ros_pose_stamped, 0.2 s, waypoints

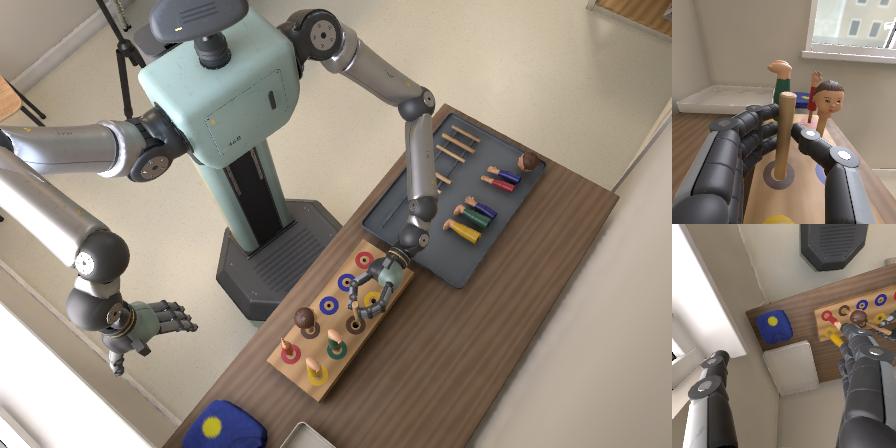R 431 -441 462, 0 0 -100, 0 100 0, 126, tips 0 -75 145, 23 74 147, 0 74 147, -23 74 147. L 550 -51 142, 19 -98 -5, -98 -18 -2, 12, tips 0 16 145, 23 -13 146, 0 -13 147, -23 -14 146. Base. Camera 882 -292 1454, -37 24 -90, 64 76 -6
right_pose: {position: {x: 0.4310, y: -0.4415, z: 0.4623}, orientation: {x: 0.000, y: -1.000, z: 0.000, w: 0.001}}
right_gripper: {position: 0.1261}
right_thumb: {thumb_x: 0.0000, thumb_y: -0.0753, thumb_z: 0.1451}
right_index: {index_x: 0.0230, index_y: 0.0737, index_z: 0.1467}
right_middle: {middle_x: 0.0000, middle_y: 0.0737, middle_z: 0.1467}
right_ring: {ring_x: -0.0230, ring_y: 0.0737, ring_z: 0.1467}
left_pose: {position: {x: 0.5502, y: -0.0511, z: 0.1417}, orientation: {x: 0.553, y: -0.466, z: 0.536, w: 0.436}}
left_gripper: {position: 0.0115}
left_thumb: {thumb_x: 0.0000, thumb_y: 0.0158, thumb_z: 0.1448}
left_index: {index_x: 0.0230, index_y: -0.0133, index_z: 0.1463}
left_middle: {middle_x: 0.0000, middle_y: -0.0134, middle_z: 0.1465}
left_ring: {ring_x: -0.0230, ring_y: -0.0138, ring_z: 0.1463}
base: {forward: 0.0000, left: 0.0000, turn_left: 0.000}

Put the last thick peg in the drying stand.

right_pose: {position: {x: 0.4310, y: -0.4414, z: 0.4624}, orientation: {x: 0.000, y: -1.000, z: 0.000, w: 0.001}}
right_index: {index_x: 0.0230, index_y: 0.0736, index_z: 0.1468}
right_middle: {middle_x: 0.0000, middle_y: 0.0736, middle_z: 0.1468}
right_ring: {ring_x: -0.0230, ring_y: 0.0736, ring_z: 0.1468}
left_pose: {position: {x: 0.5536, y: -0.0625, z: 0.1386}, orientation: {x: 0.559, y: -0.444, z: 0.544, w: 0.440}}
left_gripper: {position: 0.0000}
left_thumb: {thumb_x: 0.0000, thumb_y: 0.0038, thumb_z: 0.1399}
left_index: {index_x: 0.0230, index_y: -0.0078, index_z: 0.1443}
left_middle: {middle_x: 0.0000, middle_y: -0.0064, middle_z: 0.1438}
left_ring: {ring_x: -0.0230, ring_y: -0.0083, ring_z: 0.1443}
base: {forward: 0.0001, left: -0.0002, turn_left: 0.000}
